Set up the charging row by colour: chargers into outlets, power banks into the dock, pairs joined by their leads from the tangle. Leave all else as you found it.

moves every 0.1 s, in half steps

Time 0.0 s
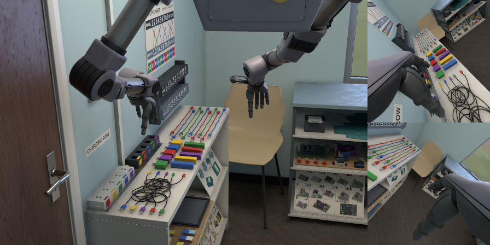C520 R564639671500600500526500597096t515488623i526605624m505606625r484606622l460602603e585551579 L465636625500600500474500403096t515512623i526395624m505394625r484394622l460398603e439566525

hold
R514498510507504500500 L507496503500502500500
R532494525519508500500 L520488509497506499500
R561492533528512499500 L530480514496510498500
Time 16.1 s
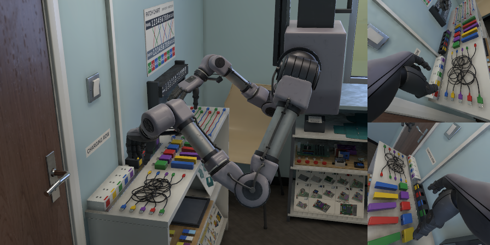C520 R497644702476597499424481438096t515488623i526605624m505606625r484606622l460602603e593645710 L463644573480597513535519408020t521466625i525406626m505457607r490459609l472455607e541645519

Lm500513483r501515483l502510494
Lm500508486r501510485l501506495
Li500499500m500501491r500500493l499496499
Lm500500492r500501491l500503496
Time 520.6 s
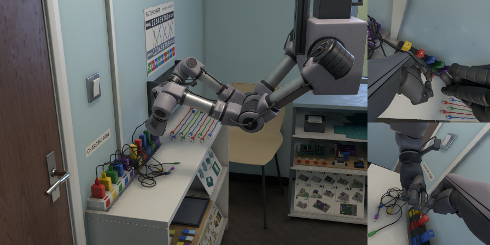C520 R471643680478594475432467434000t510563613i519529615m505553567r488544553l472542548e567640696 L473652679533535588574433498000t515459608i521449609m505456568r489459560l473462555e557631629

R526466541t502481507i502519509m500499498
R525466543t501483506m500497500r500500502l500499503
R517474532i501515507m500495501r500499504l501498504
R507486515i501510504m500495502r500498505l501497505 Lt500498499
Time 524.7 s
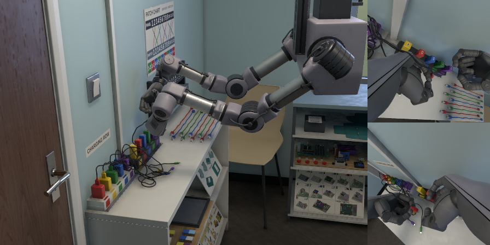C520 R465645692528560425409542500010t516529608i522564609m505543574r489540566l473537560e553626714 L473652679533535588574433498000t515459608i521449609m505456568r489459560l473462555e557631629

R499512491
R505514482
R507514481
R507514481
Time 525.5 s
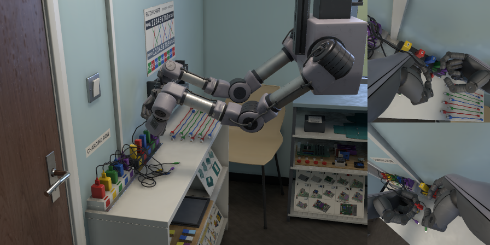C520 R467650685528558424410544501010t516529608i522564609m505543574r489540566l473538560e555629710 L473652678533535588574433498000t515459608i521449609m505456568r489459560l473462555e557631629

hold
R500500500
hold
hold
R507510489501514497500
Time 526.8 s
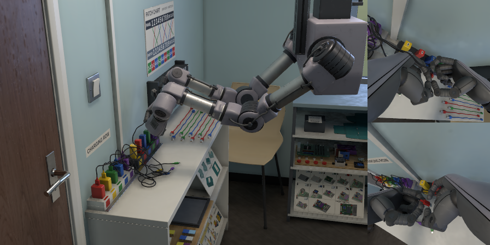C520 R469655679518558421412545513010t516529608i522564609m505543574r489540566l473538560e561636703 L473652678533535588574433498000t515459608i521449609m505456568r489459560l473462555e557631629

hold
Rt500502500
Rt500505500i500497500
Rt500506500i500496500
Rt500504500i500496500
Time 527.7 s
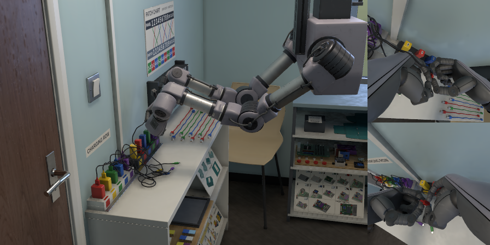C520 R469655679519558421412545513001t516535609i522558610m505543574r489540566l473538560e561636703 L473652679533535588574433498000t515459608i521449609m505456568r489459560l473462555e557631629

Rt500501499i500498499m500500499r500500499l500500499
Rt501503498i500497498m500500497r500500497l500500497
hold
Rt500504498i500496498m500500497r500500497l500500497
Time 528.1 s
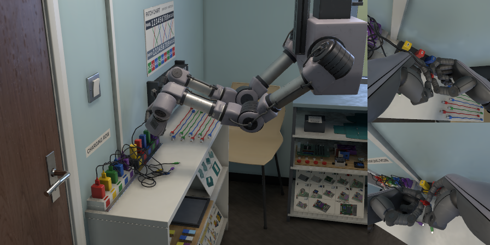C520 R469655679519558421412545513000t516535608i522557609m505543572r489540564l473538558e561636703 L473652679533535588574433498000t515459608i521449609m505456568r489459560l473462555e557631629

Rt500504499m500500497r500500497l500500498
Rm500500497r500500497l500500498
Rm500500497r500500497l500500498
Rm500500497r500501497l500501498
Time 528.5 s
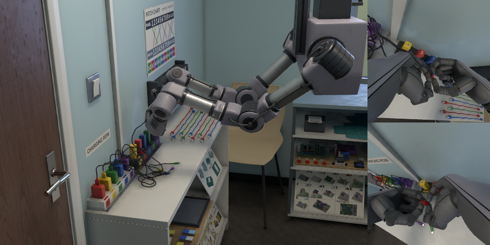C520 R469655679519558421412545513000t515535608i522557609m505544568r489540560l473538555e561636703 L473652679533535588574433498000t515459608i521449609m505456568r489459560l473462555e557631629

L501502497
Rm500501498l500501499 L502502492
Rm500501498r500501499l500501499 L507508484
L514514477
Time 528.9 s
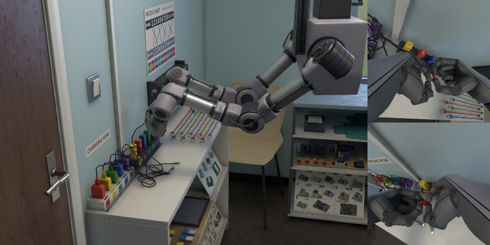C520 R469655679519558421412545513000t515535608i522557609m505544566r488541558l473539553e561636703 L473652677533535588574433498000t515459608i521449609m505456568r489459560l473462555e558632628

L528518473
L545520470
L545514474
L526506486
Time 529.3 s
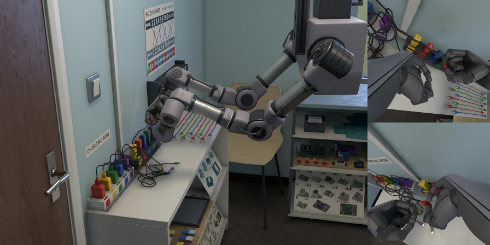C520 R469655679519558421412545513000t515535608i522557609m505545564r488542557l472539553e561636703 L481656671533535588575433499000t515459608i521449609m505456568r489459560l473462555e565639627

L508500497
hold
hold
hold
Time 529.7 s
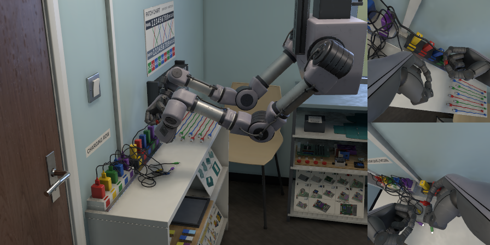C520 R469655680519558421412545513000t515535608i522557609m505545564r488542557l472539553e561636703 L482656671533535588575433498000t515459608i521449609m505456568r489459560l473462555e566640627

hold
hold
hold
Lt507506511i500502503m500506503r501505504l501504503
Li500498505
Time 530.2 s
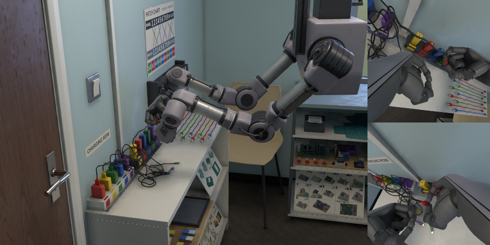C520 R469655679519558421412545513000t515535608i522557609m505545564r488542557l472539553e561636703 L482656671533535588574433498000t515459608i521449609m505457569r489459560l473462555e566640627

Lt505506509i500497505m500506504r501505504l501504504
Lt501504506i500495506m500504505r500504504l501503503
Lt500503504i500496505
Lt500503504i500496505
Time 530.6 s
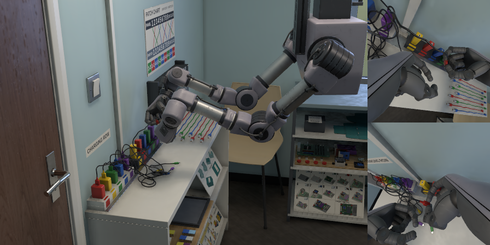C520 R469655679519558421412545513000t515535608i522557609m505545564r488542557l472539553e561636703 L482656671533535588574433498000t521469623i521443619m505465576r489467567l474468561e566640627

Lt500504503i500495505
Li501494504
Li501493504
hold
hold
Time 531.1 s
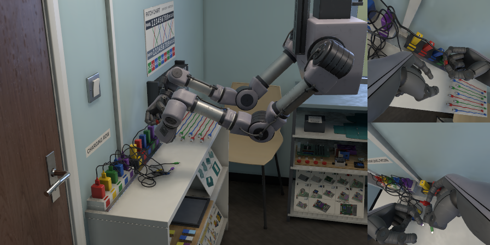C520 R469655679519558421412545513000t515535608i522557609m505545564r488542557l472539553e561636703 L482656671533535588574433498006t521472625i522436624m505465576r489467567l474468561e566640627

R496506500501500494500 L497496502498506508500
R491510501504502488500 L493492504497514518500
R487512501508502483500 L489490505496520524500
R487514501511504479500 L489490505495522527500
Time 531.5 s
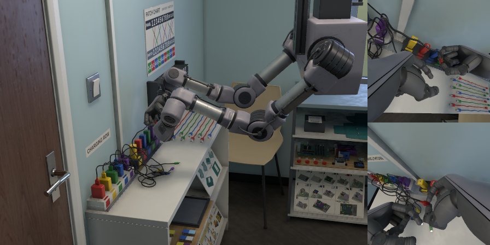C520 R468657680522559423415551515000t515535608i522556609m505545564r488542557l472539553e558632703 L481655671537540584581441493007t521472625i522434625m505465576r489467567l474468561e564638627

R484516501510504475500 L489490505496522528500
R484518501511504472500 L490490506496524531500
R488516503512504474500t502504498i500497499 L487488506496524531500
R492512503512504481500 L484488505496524531500
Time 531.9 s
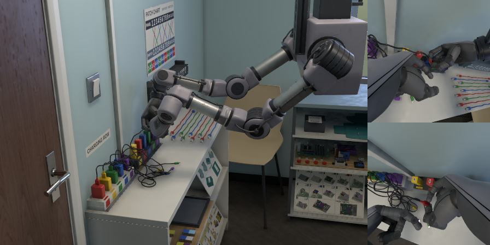C520 R465660680532560426427565521000t515535608i522557609m505545564r488542557l472539553e550621702 L479653672540551576589460480007t521472625i522434625m505465576r489467567l474468561e561636627

R497506502507502489500 L488490503495522529500
R500502500 L488490503493522530500
L487490506493522530500
L486490504495522529500
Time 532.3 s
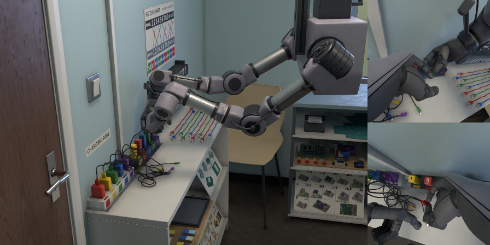C520 R465661680534560428431568524000t516536608i522557609m505545564r488542557l472539553e548618702 L476652673540563566591479466007t521472625i522434625m505465576r489467567l474468561e558633627

L485490502495522529500
L485490502494522532500
L484488505494522532500
L486490504493522530500
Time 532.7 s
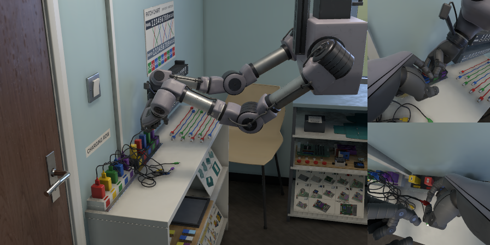C520 R465661680534560428431568524000t516536608i522557609m505545564r488542557l472539553e548618702 L472650673534575557587497451007t521472625i522434625m505465576r489467567l474468561e556630627

L482490502493520530500
L482490502494520532500
L482490502493522530500
L482488502491522531500
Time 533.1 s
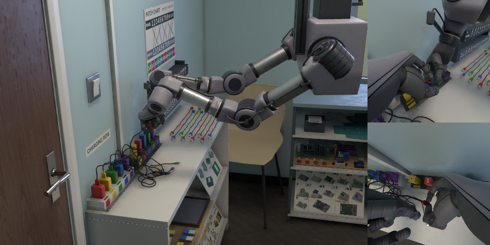C520 R465661680534560428431568524000t516536608i522557609m505545564r488542557l472539553e548618702 L468649673525584548578513438007t521472625i522434625m505465576r489467567l474468561e553627627

L482488502491520531500
L482488502492520533500
L482488502491520531500
L479488501493518530500
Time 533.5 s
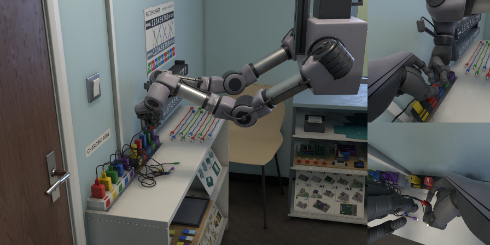C520 R465661680534560428431568524000t516536608i522557609m505545564r488542557l472539553e548618702 L464646673511591540563525426007t521472625i522434625m505465576r489467567l474468561e551624627

L482488502494516525500
L488492500494512520500
L494496501496506512500
L498498501
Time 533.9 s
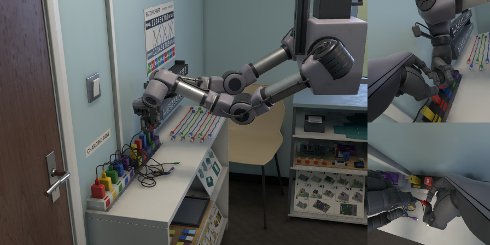C520 R465661680534560428431568524000t516536608i522557609m505545564r488542557l472539553e548618702 L461645673500593536552531420007t521472625i522434625m505465576r489467567l474468561e549622627

hold
hold
hold
hold
L500522512493500497500
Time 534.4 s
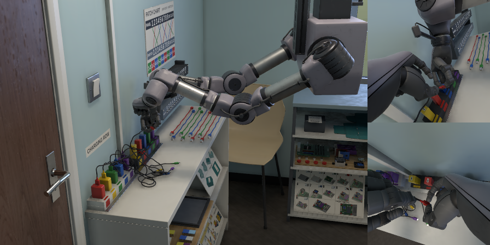C520 R465661680534560428431568524000t516536608i522557609m505545564r488542557l472539553e548618702 L461645673500594535552530420007t521472625i522434625m505465576r489467567l474468561e549622627

L498542523487500494500
L499546524
L501540516
L503532508
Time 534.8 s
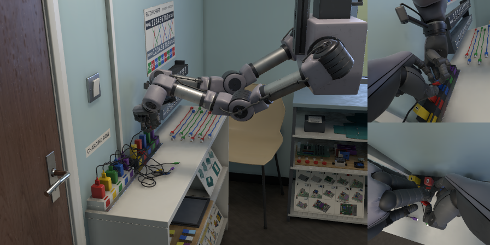C520 R465661680534560428431568524000t516536608i522557609m505545564r488542557l472539553e548618702 L461654677503595530552525418007t521472625i522434625m505465576r489467567l474468561e549620629

L501522506
L500510504
hold
L500502500
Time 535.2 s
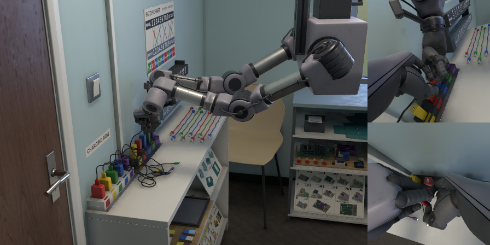C520 R465661680534560428431568524000t516536608i522557609m505545564r488542557l472539553e548618702 L461656678502595530552525418007t521472625i522434625m505465576r489467567l474468561e549621630

hold
hold
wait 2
Lt500486499i498516497
Li498523491
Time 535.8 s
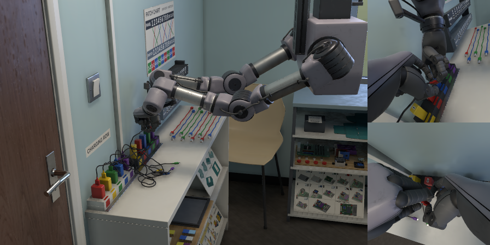C520 R465661680534560428431568524000t516536608i522557609m505545564r488542557l472539553e548618702 L461656678502595530552525418003t521469625i522438625m505465576r489467567l474468561e549620630

Li498521490
Lt501492498i499517490
Lt501485495i498520486
Lt502478492i498520486
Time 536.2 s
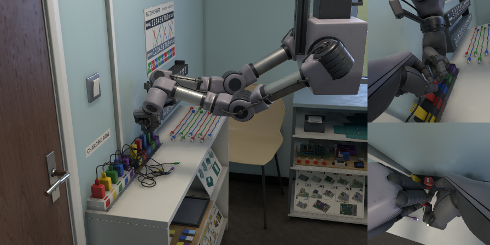C520 R465661680534560428431568524000t516536608i522557609m505545564r488542557l472539553e548618702 L461656678502595530552525418000t521466626i521453619m505465576r489467567l474468561e549620630

Lt503470487i499519485
Lt505463482i499519485
Lt507458477
R500500500
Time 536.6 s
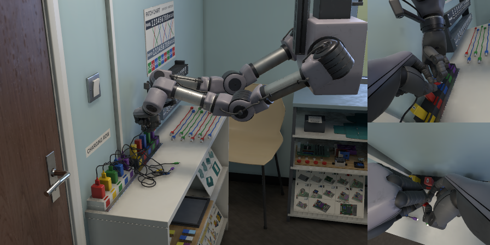C520 R465661680534560428431568524000t516536608i522556609m505545564r488542557l472539553e548618702 L461656678502595530552525418000t519465625i521453618m505465576r489467567l474468561e549620630

hold
Rt500503499i500496498
hold
hold
